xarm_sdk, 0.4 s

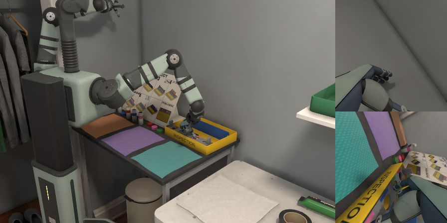R 403 -410 44, 32 -11 -94, 29 96 -1, 48, tips 13 -2 105, 13 80 106, 5 37 53, -8 36 48. L 546 137 630, 79 18 -58, -44 -49 -75, 80, tips 12 7 104, 18 -85 106, 3 -86 105, -11 -86 102. Base. Camera -872 -1075 757, 79 49 -38, 53 -85 0
right.set_servo_cartesian([402.7, -409.8, 43.7, -179.3, 19.6, 163.6])
right.set_gripper_position(505)
right.move_thumb(12.6, -2.1, 105.1)
right.move_index(12.6, 79.6, 106.1)
right.move_middle(5.3, 37.1, 52.9)
right.move_ring(-8.5, 35.5, 47.6)
left.set_servo_cartesian([546.0, 137.2, 629.9, -127.7, -18.1, -63.4])
left.set_gripper_position(841)
left.move_thumb(12.4, 6.8, 104.0)
left.move_index(17.8, -85.2, 105.6)
left.move_middle(3.2, -85.9, 105.0)
left.move_ring(-10.8, -86.4, 101.9)
base.move(0.0, 0.0, 0.0)

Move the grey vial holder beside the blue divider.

right.set_servo_cartesian([403.2, -410.2, 62.3, -179.2, 19.6, 163.6])
right.set_gripper_position(344)
right.move_thumb(12.8, 18.7, 106.1)
right.move_index(13.6, 60.5, 107.3)
right.move_middle(5.3, 37.1, 52.8)
right.move_ring(-8.4, 35.5, 47.5)
left.set_servo_cartesian([545.6, 137.4, 630.1, -127.7, -18.2, -63.4])
left.set_gripper_position(840)
left.move_thumb(12.4, 6.6, 104.0)
left.move_index(17.8, -85.3, 104.8)
left.move_middle(3.3, -86.1, 104.9)
left.move_ring(-10.9, -86.5, 101.9)
base.move(0.0, 0.1, 0.0)
